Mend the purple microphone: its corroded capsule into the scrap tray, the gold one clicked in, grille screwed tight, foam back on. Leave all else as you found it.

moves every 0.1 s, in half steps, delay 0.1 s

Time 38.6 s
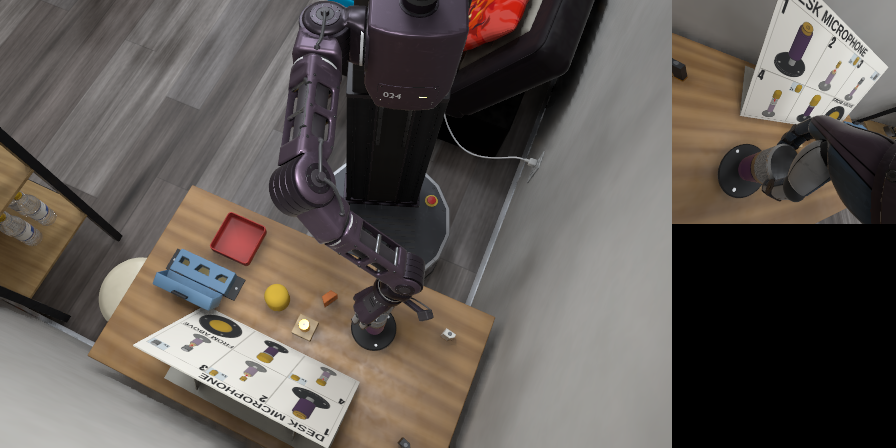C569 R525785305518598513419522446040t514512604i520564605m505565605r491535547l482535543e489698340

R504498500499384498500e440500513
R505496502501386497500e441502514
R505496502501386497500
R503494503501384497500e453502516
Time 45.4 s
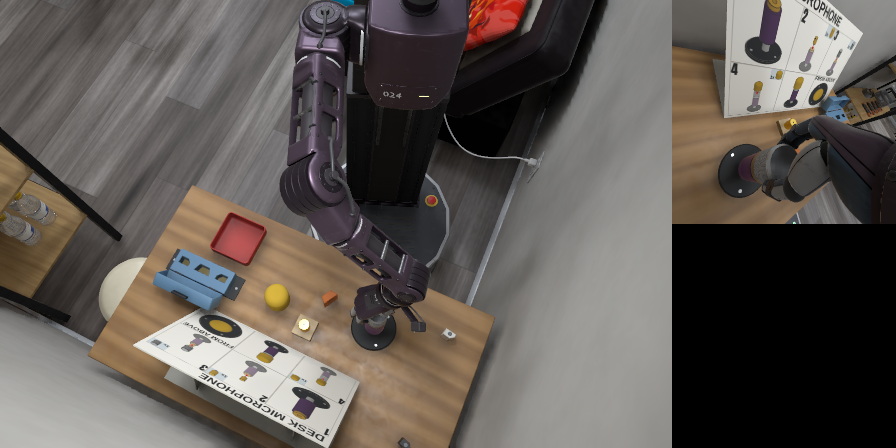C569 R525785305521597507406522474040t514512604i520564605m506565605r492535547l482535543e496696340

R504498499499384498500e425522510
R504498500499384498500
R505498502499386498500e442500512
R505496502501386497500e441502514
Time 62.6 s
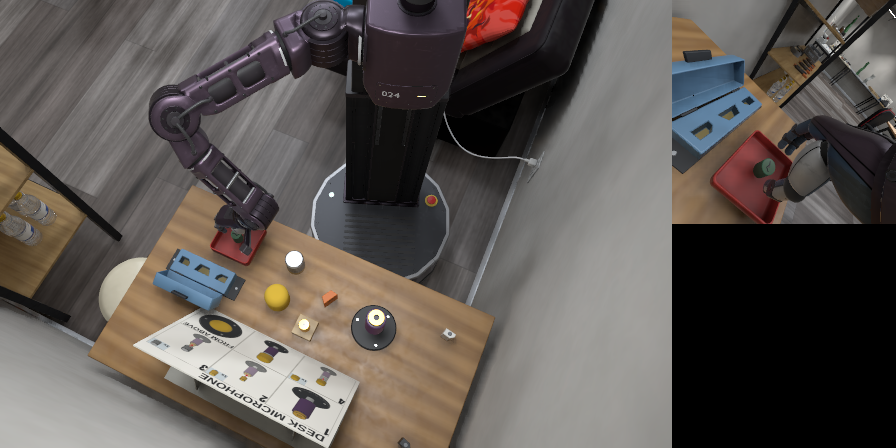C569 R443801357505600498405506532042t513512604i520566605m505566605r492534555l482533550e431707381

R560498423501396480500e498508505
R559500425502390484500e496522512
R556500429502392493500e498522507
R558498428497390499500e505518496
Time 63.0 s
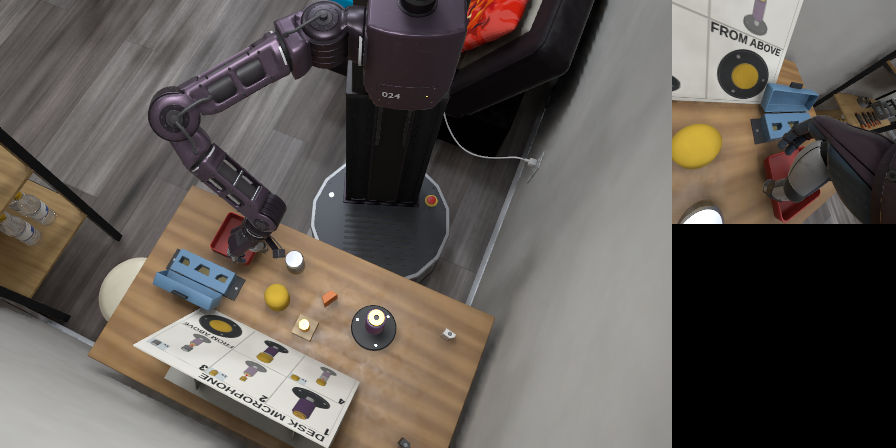C569 R456799342517598508408519465042t513512604i520566605m505566605r491534555l482533550e432708381

R560498429491390506500e511514485
R564500428484390508500e512512482
R568500422479396506500e514518482
R572500416475406503500e519524477
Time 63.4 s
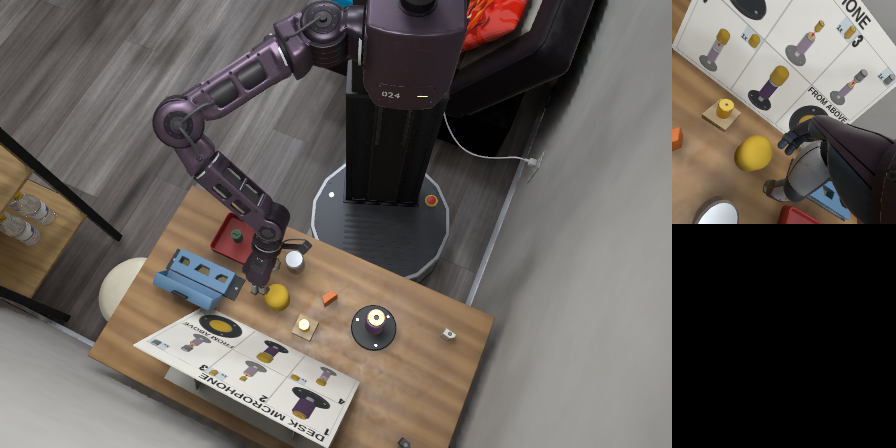C569 R467799327506599513458514410042t513512604i520566605m505566605r491534555l482533550e434710378

R570504417477426502500e529526465
R563512426486456501500
R548522442493480498500
R529534465
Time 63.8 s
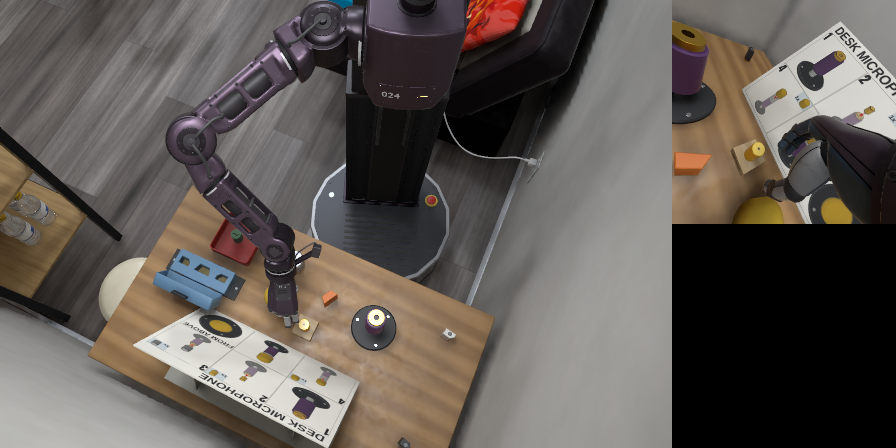C569 R480800310499600501508501400042t513512604i520566605m505566605r492534555l482533550e440715371

R514536486
R506528498
R503516501
hold
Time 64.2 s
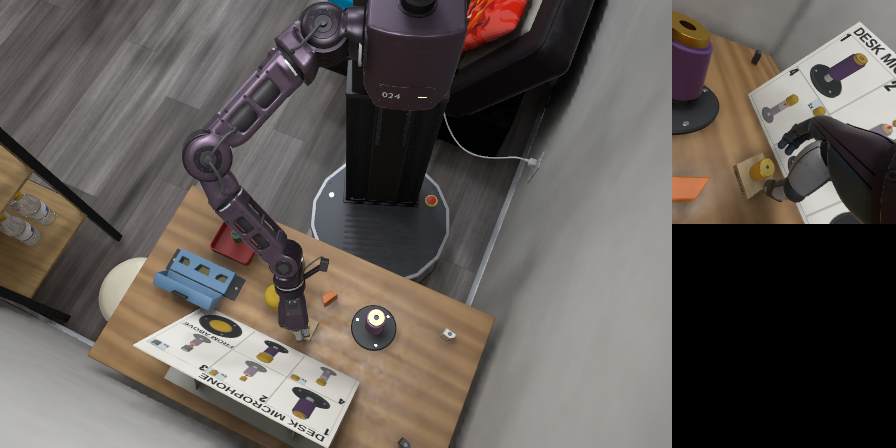C569 R484806305500600500511500401042t513512604i520566605m505566605r492534555l482533550e445720366

R503500501
hold
hold
R502512499t500501500m500499500
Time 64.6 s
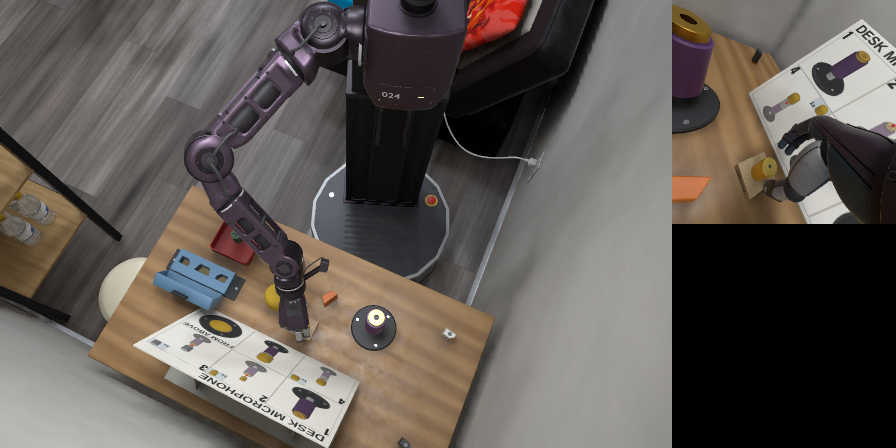C569 R484807306500600500510500401042t513512604i520566605m505566605r492534555l482533550e445721366

R504528499t500508500i500496500m500496499r500500499l500500499
R504538499t500501500i500499500m500499500r500499500l501500500
R503536501t501511499i500494500m500495499r500500499l500500499
R501530502t500498500i500501500m500501500r500500501l500500501
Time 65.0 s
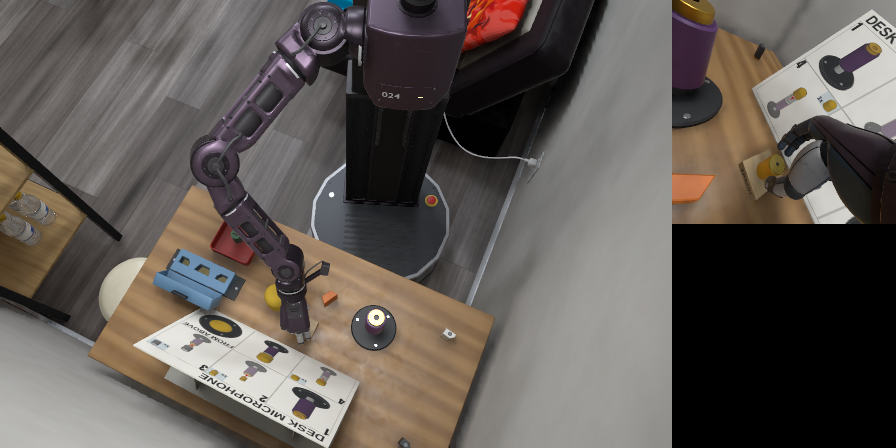C569 R484813305500600500511500401036t513516604i520564605m505564605r492534555l482533550e447724366

R503522501i500501500
R503514501
hold
hold
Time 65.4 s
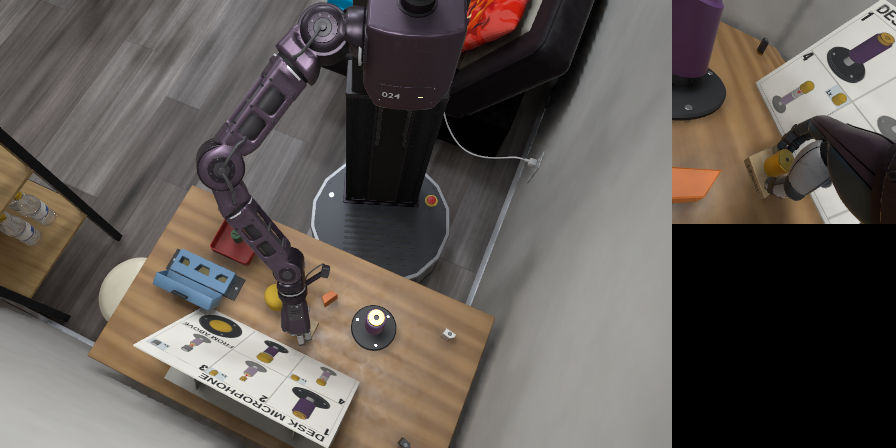C569 R484817305500600500511500401037t513515604i520565605m505565605r492534556l482533550e449728366

hold
Rt500511500i500488500m500489500
hold
Rt500506500i500494500m500494500
Rt501505499i500499499m500499499r500500499l501500499
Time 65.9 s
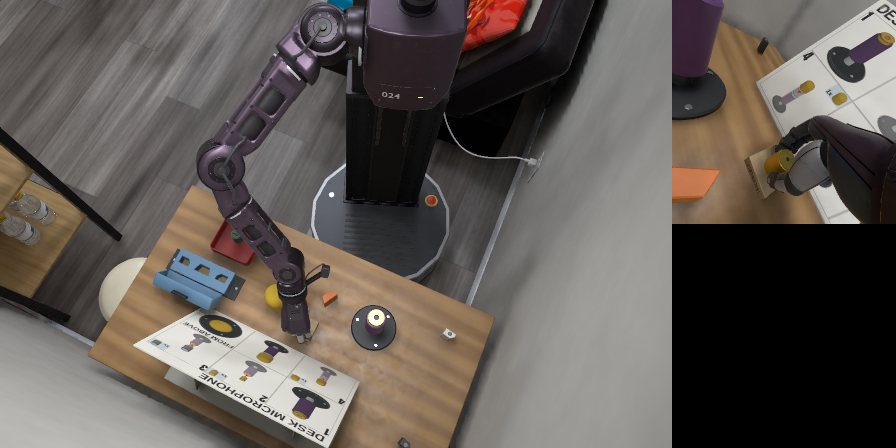C569 R484817305500600500510500401021t512522605i520556606m505556605r492534556l482533550e449728366

Rt501511497i499496498m500497498r500500497l501500498
Rt502516495i499493497m500494497
R501484502t501514496m500494498l501500498
R503462501t501514496i499492498m500493498r500500498l501500498
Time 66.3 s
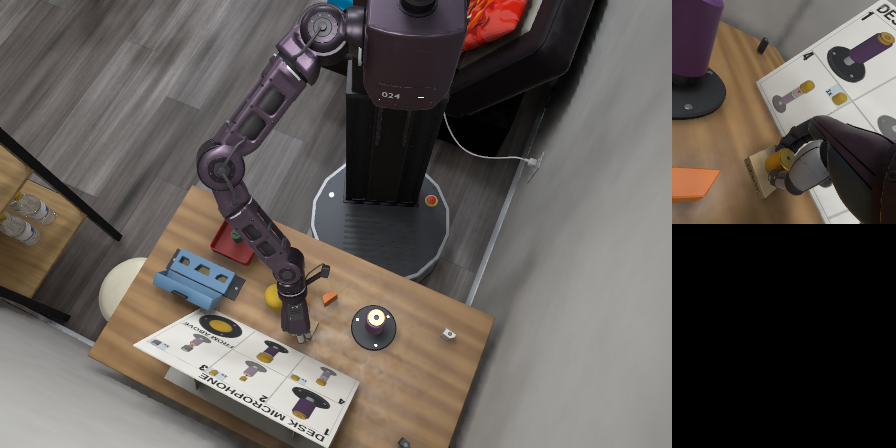C569 R484817305500600500510500401019t513524604i520556605m505556604r492534553l482533549e449728366

R503430501r500500498
R503402501501498502500r500500498l500500498
R511386502501492502500r500500498l500500498
R529382502500486500500e480416497
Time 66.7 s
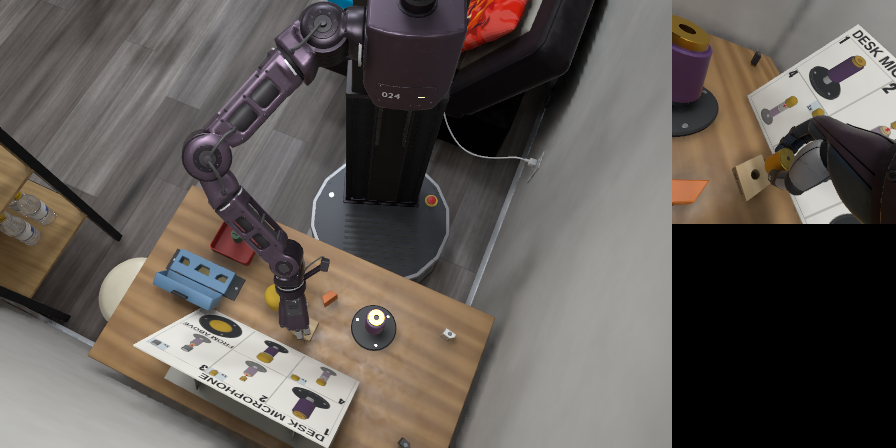C569 R484802305500600500511500401019t513524604i520556605m505556604r492534551l483533546e445719367

R556396502500480500500r500500498l500500498
R584418501500474500500
R606444502501474502500
R617472502503478501500r500501498l500501499
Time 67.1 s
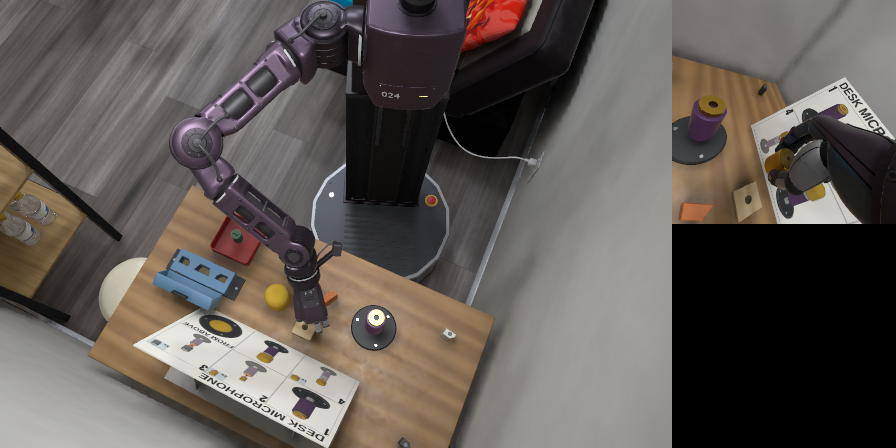C569 R497783305500600499526499403019t513524604i520556605m505556604r492533549l482533544e444705364

R619488503500482500500
R611496504
R589506504499496498500e556514463
R561518502
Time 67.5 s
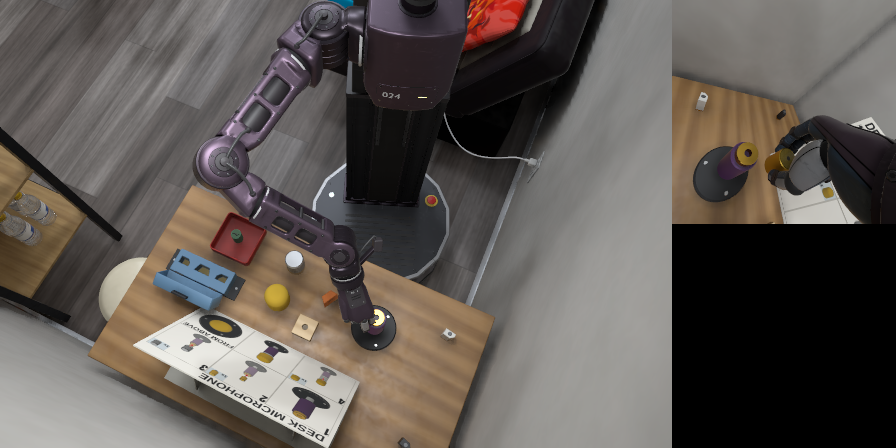C569 R519781305499600499535500407019t513524604i520556605m505556604r492534548l482534543e455706354

R536526503
R516524502
R505516502
hold
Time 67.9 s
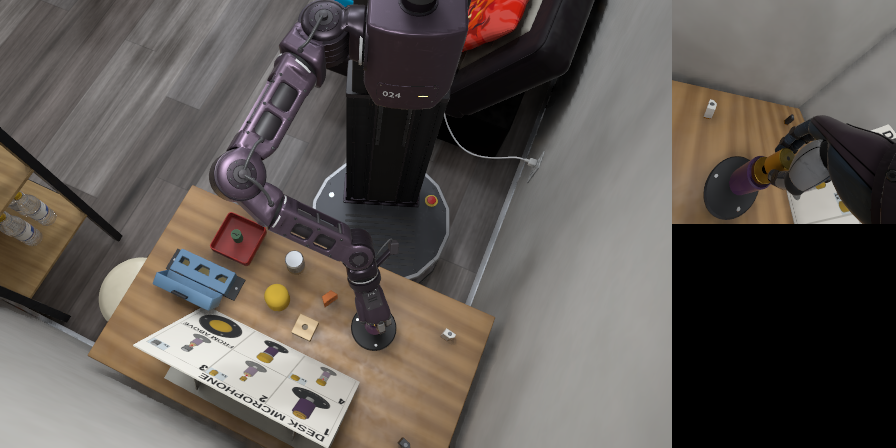C569 R526786305500600500536500407019t513524604i520556605m505556604r492534548l482534543e462709351

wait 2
R501500502
hold
R501504502
R501508502
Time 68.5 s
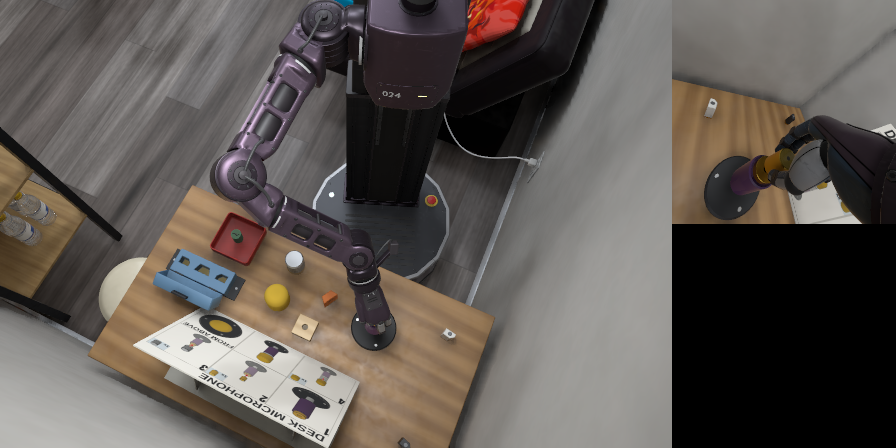C569 R526786306500600500536500407019t513524604i520556605m505556604r492534548l482534543e462710351

R501510502
R501510502
R503512503
R503510503
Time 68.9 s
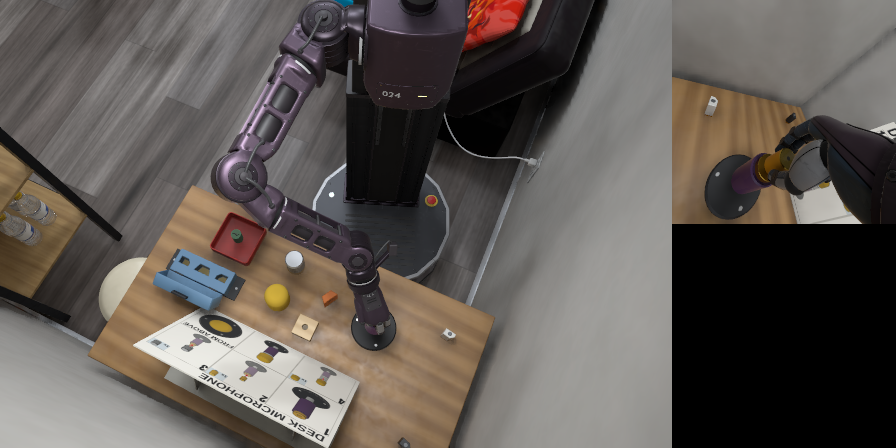C569 R525788306500600500536500407019t513524604i520556605m505556604r492534548l482534543e462712351

R503506501
hold
hold
Rt501518494i499491498m500492497r500501500l500501500
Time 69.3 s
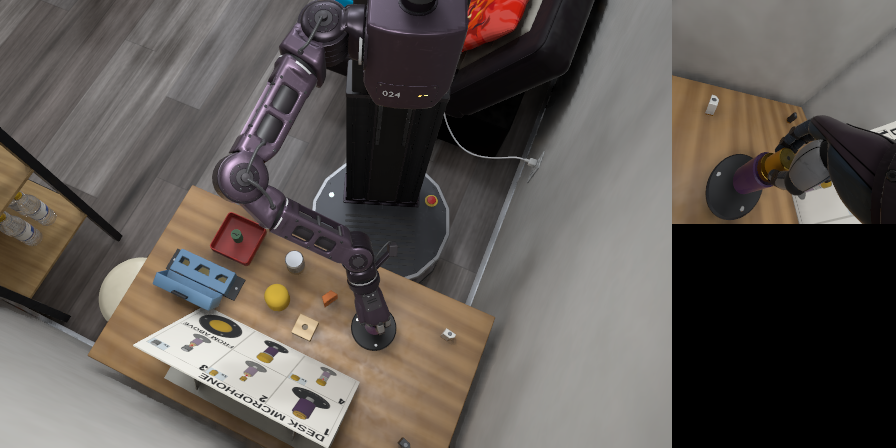C569 R525789306500600499536499407019t513524604i520556605m505556604r492534548l482534543e462713351

R503500501t502528488i498485496m500487495
Rt503532484i498483494m499485493
R501504502t504533484i498482494m499484493r499501499
R501508502m499483493l500500499
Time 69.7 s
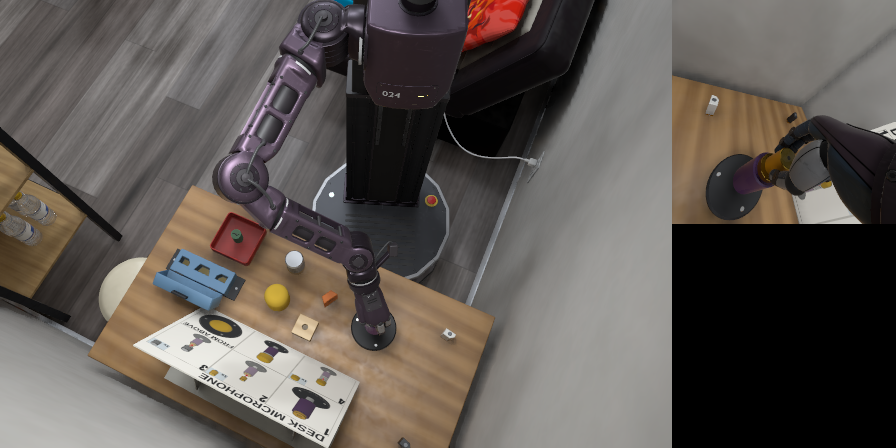C569 R526789306500600500536499407018t512525604i520555605m504556604r492535548l482535543e462713351

R500510500
R503516501i496482493
R503522501
R501526502
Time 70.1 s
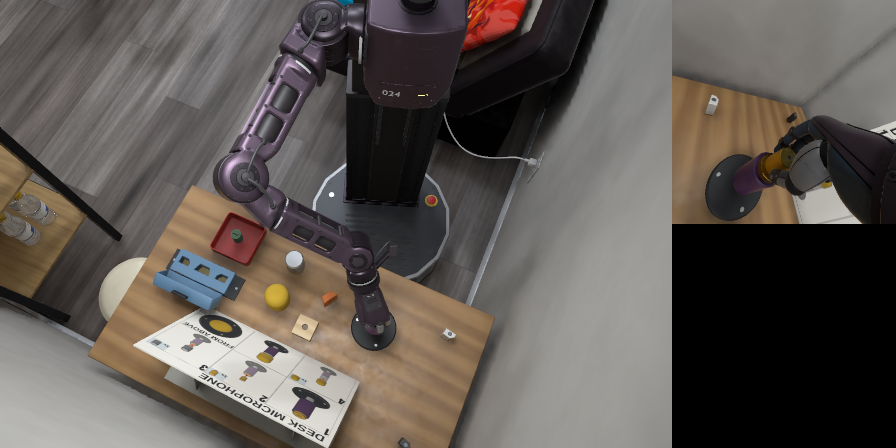C569 R526790306500600499536499407017t511525604i520555605m503555604r491536547l481535543e463713351

R500528500
R500520500
R500510500
hold
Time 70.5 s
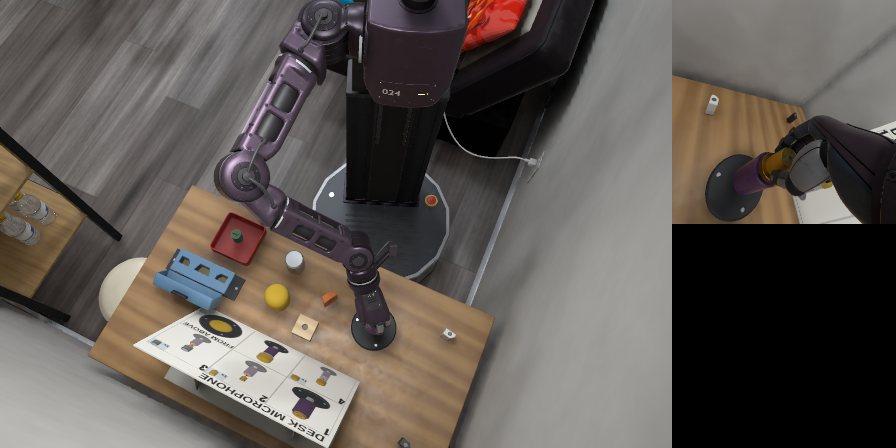C569 R526790306500600498536498407017t511525604i520555605m503555604r491536547l481535542e463714351

R500510500
hold
hold
R500500500t505530487i498485495m501487494
R500494500t505527489i498487496m501488495
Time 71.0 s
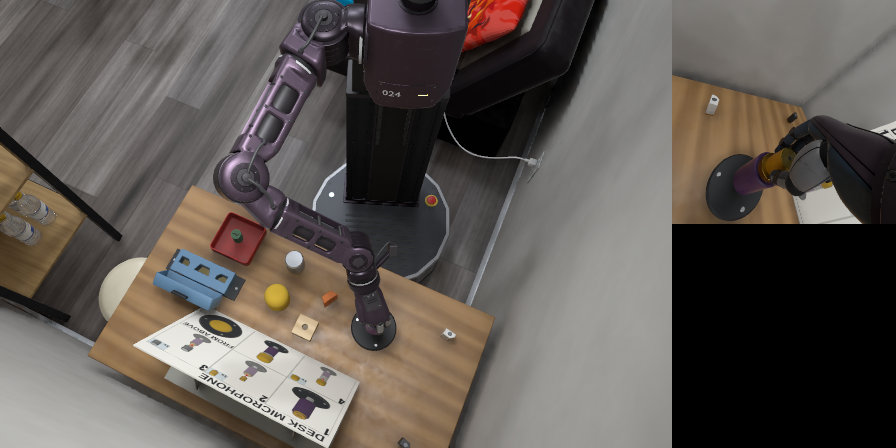C569 R526790306500600499536499407017t511525604i520555605m503555604r491536547l481535542e463713351

R500494500501500502500t504525490i498487496m501489495
R501494502t503518494i499491497m501493497
hold
Rt503520493i498490497m501492497
Rt503521492i498489496m501491496
